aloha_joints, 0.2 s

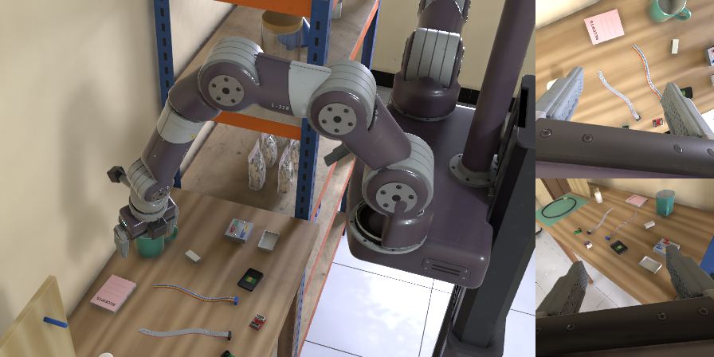R joints 89 78 22 120 -111 -45 139, 209 -195 1011, 65 67 -36, 72 -69 1, 94. L joints 7 40 32 84 52 19 91, 521 185 1051, 24 -23 -94, -56 -83 6, 94. Torso joints 929. Camera 19 1030 2032, 22 -73 -65, -95 -31 3
[0.121, 0.690, 0.554, 1.460, 0.906, 0.340, 1.592, 1.00, 1.546, 1.369, 0.385, 2.098, -1.943, -0.792, 2.422, 1.00, 0.929]

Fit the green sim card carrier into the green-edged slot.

[0.121, 0.684, 0.553, 1.465, 0.904, 0.341, 1.595, 1.00, 1.547, 1.360, 0.386, 2.104, -1.945, -0.792, 2.424, 1.00, 0.901]
